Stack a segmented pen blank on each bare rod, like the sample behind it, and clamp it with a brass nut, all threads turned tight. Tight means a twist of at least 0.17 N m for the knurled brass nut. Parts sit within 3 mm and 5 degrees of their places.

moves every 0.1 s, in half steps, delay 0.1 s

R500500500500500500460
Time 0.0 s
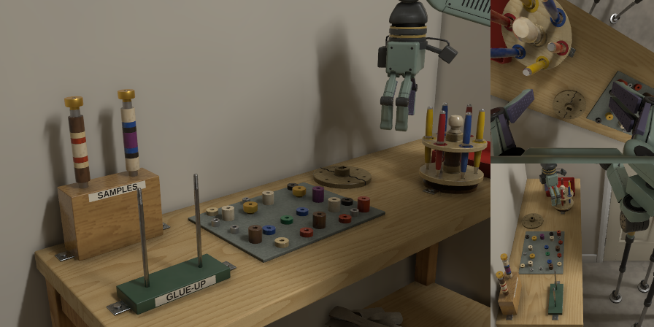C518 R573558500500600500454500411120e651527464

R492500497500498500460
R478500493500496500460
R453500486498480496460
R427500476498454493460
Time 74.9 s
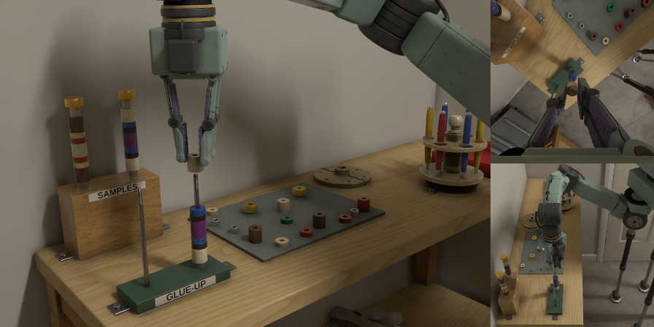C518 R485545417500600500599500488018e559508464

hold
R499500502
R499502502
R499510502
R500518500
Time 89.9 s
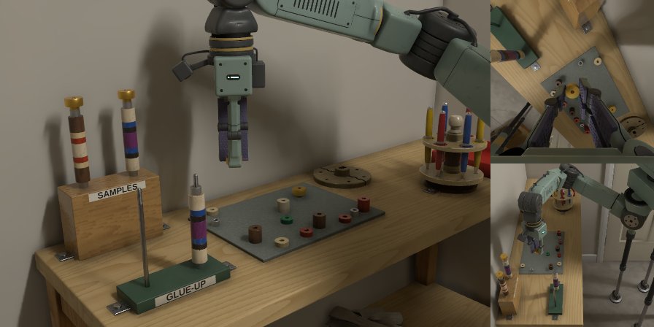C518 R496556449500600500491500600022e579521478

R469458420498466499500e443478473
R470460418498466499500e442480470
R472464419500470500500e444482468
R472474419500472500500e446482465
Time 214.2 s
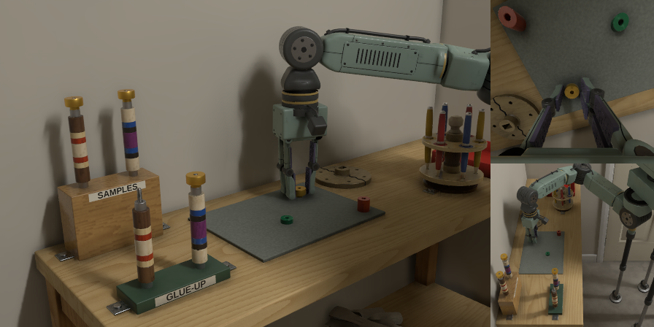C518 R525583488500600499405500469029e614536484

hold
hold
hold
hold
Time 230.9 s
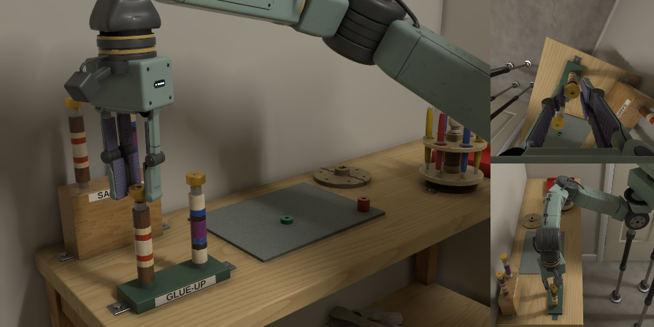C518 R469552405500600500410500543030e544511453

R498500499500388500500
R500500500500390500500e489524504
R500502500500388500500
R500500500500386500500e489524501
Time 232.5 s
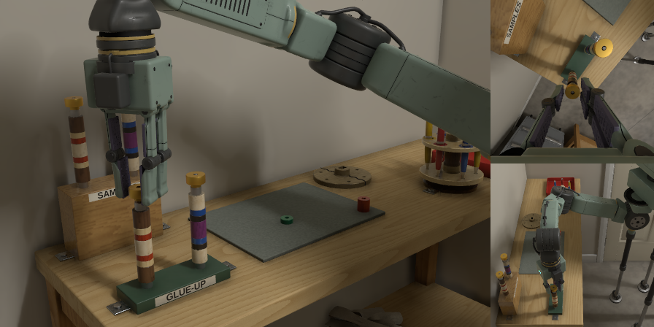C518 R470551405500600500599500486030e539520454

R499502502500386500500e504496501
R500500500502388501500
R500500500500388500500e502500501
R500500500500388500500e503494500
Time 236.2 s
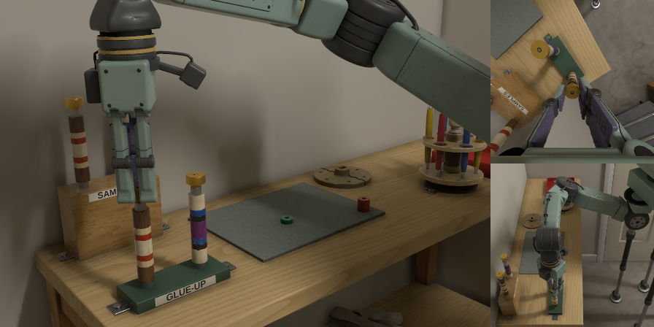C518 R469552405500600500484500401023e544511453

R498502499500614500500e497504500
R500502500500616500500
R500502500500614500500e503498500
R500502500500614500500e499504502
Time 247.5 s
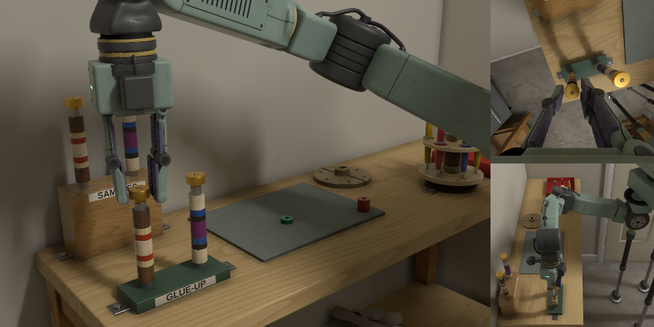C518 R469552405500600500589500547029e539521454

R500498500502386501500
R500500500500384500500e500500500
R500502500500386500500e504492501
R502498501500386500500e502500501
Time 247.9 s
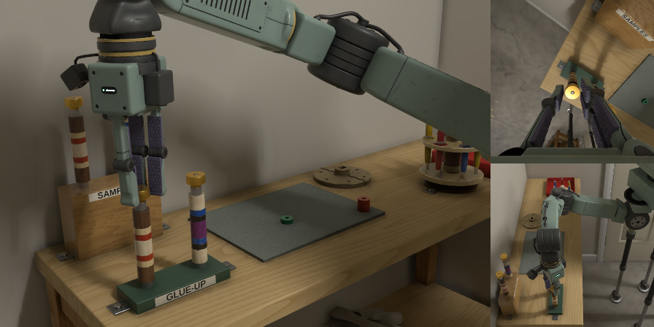C518 R469553405500600500513500599029e540520454

R500498500500396500500
R498502499500432500500
hold
hold
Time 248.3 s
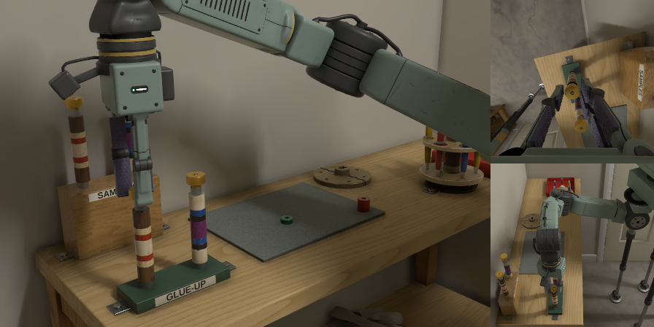C518 R469552405500600500456500590029e538523454

hold
R499500502500500500470
hold
hold
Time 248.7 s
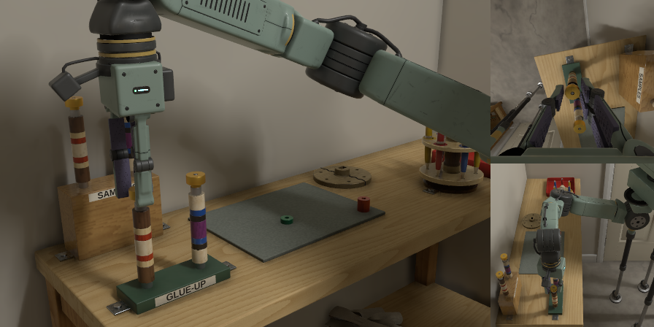C518 R469552405500600500454500589028e538523454

R502500501500508500500e504492501
R500500500500546500500e507486501
R500500500500584500500
R500500500500604500500e507480498
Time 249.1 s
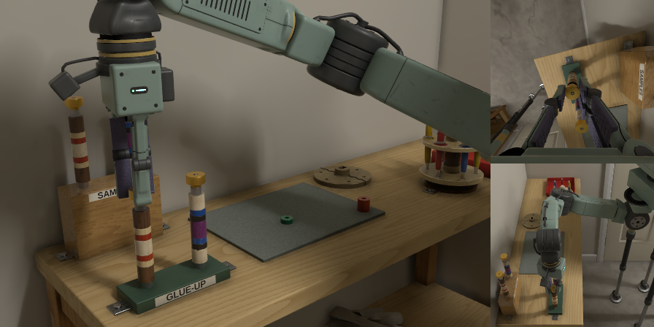C518 R469552405500600500475500597023e539521454

R502500501500606500500e511474499
R502500501500606500500
R502500501500606500500e512474497
R500500500500608500500
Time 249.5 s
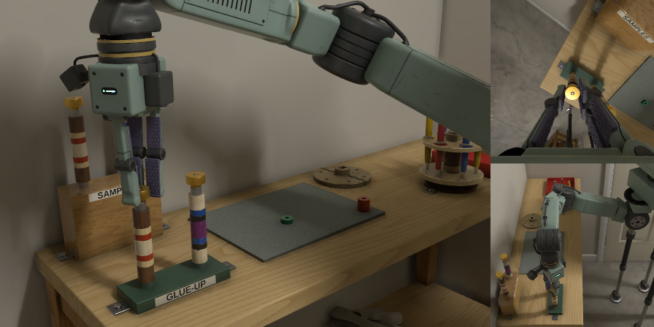C518 R469553405500600500542500591022e541517454

R500500500500608500500e512474494
R500500500498606499500
R501500498498606499500
R501500498500608500500e503496500
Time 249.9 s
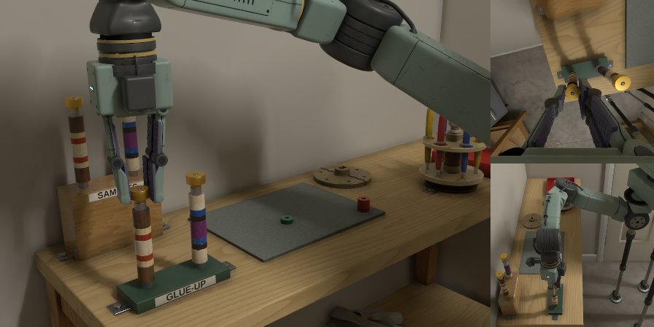C518 R469553405500600500594500534022e543512453

R501500498500606500500
R501500498500606500500e499502502
R501500498500606500500
R501500498500608500500e499502502
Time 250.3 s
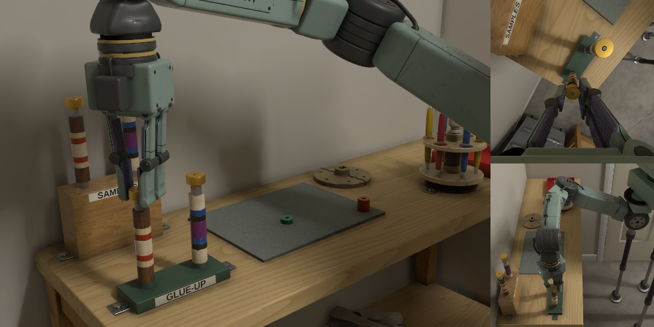C518 R469553405500600500590500456022e544511453

R498500499500606500500
R498500499500606500500
R498500499500606500500e502504501
R498500499500606500500
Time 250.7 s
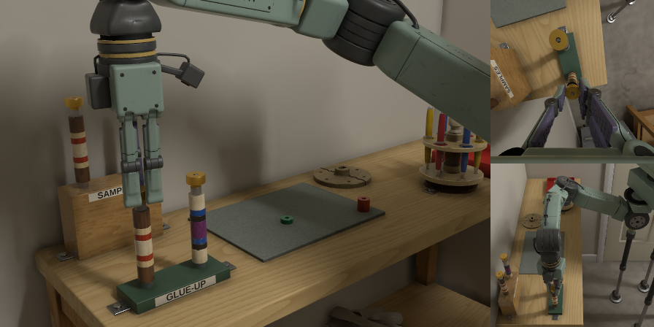C518 R469553405500600500522500402022e544511453

R498500499500608500500e499506502
R498500499499606502500
R498500499499608502500e502500501
R500500500500610500500e496508502
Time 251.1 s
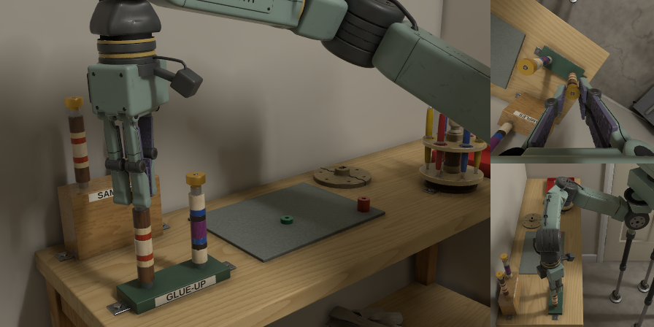C518 R469553405500600500456500410023e544511453

R500500500500608500500
R497500500500610500500e498500499
R500500500500610500500
R500500500500612500500
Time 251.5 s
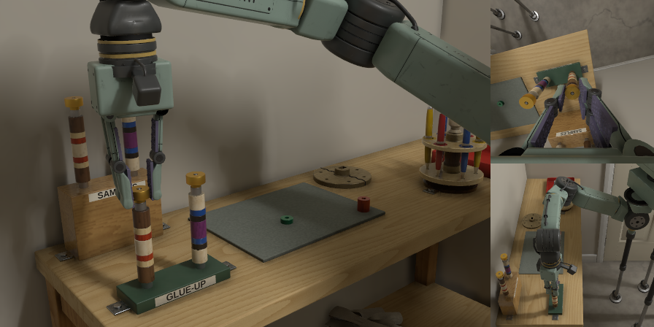C518 R469553405500600500405500468023e543511453

R498500503500602500500
R500500500500566500500
R499500502502526501500
hold
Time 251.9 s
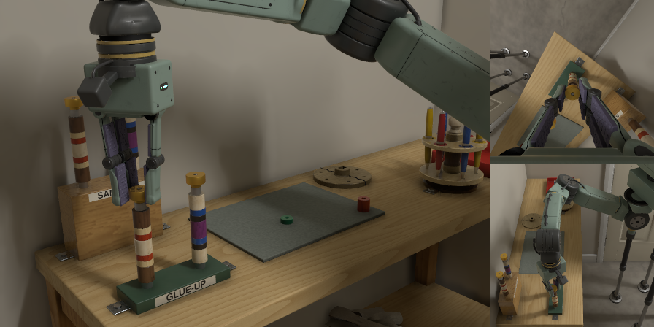C518 R469553405500600500406500534023e545509452

R499500502500502500500
hold
R499500502500504500500
R499500502500522500500
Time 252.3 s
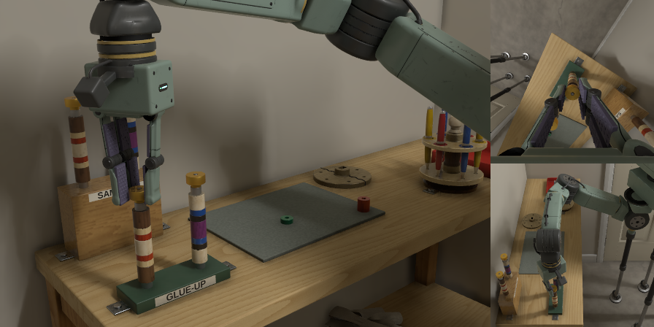C518 R469553405500600500407500537022e545509452

R499500502500538500500
R499500502500528500500
R499500502500512500500
hold
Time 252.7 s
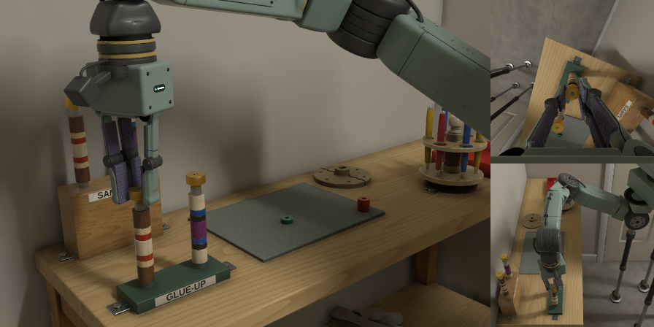C518 R469553405500600500415500553022e545508452

hold
R500500500500502500510
R500500500500502500507
hold
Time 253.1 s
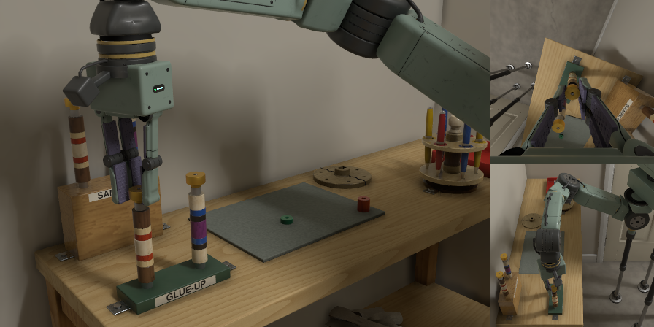C518 R469553405500600500416500554025e545508452

R500498500
R500496500
R500486500
R501472498
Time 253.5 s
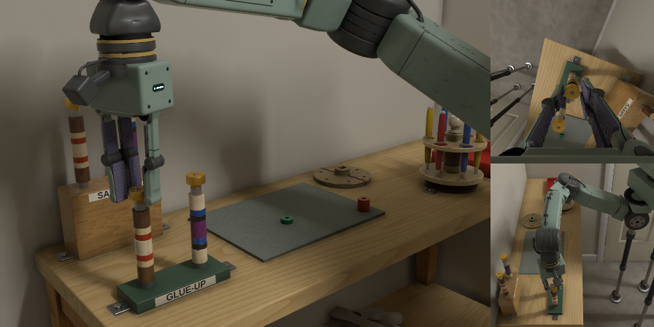C518 R469552405500600500416500554029e545507452

R510452487e496494492
R519440472e496492489
R536456452
R547478438
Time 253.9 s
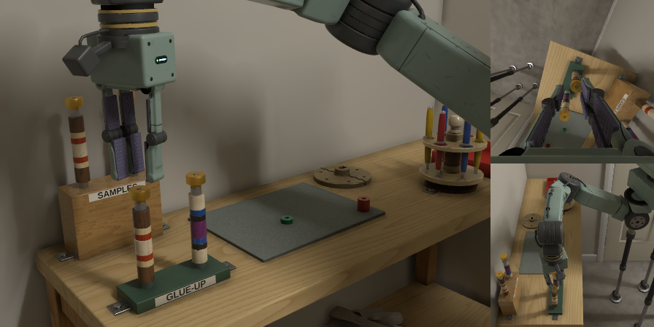C518 R471543402500600499416500554030e545506450

R541494445
R524498466
R511502486
R504502495
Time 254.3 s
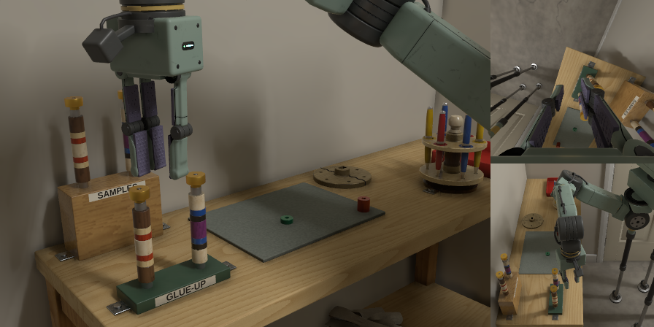C518 R480540392500600500416500554029e546503449

hold
R500500500
hold
hold
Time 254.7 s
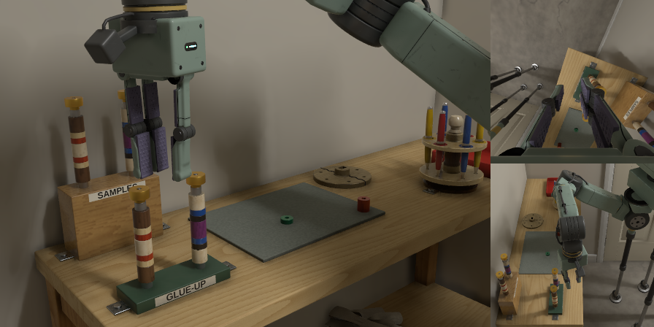C518 R480540391500600500416500554030e546503449

hold
hold
hold
hold
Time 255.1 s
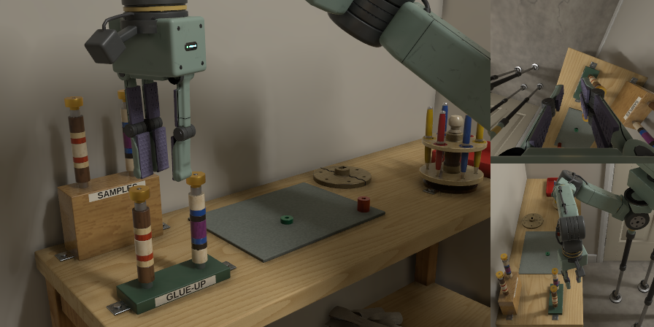C518 R480540391500600500416500554030e546503449

done
